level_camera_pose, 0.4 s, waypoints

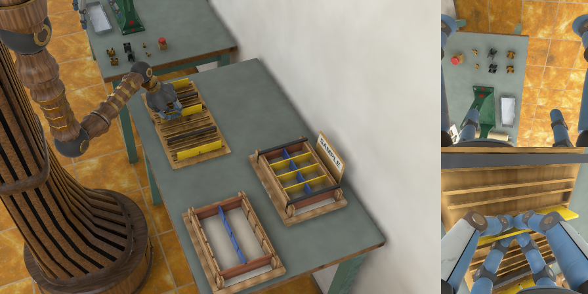R -188 1444 1444, 38 91 15, 86 -29 -42, 7, tips 0 -13 178, 13 -1 177, -1 13 178, -13 1 178. L -537 1207 1836, 8 100 2, -35 4 -94, 195, tips 0 110 179, 110 0 179, 0 -110 179, -110 0 179. Base. Camera 1487, 0 76 66, 100 0 0
R453861611538591515586471458007t500500500i500500500m500500500r500500500 L366802709508600502465504406195t500500500i500500500m500500500r500500500 B500500500

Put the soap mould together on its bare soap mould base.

R453861611538591515586471458000t500511494i486502492m501484490r516499490 L366802709508600502465505406195
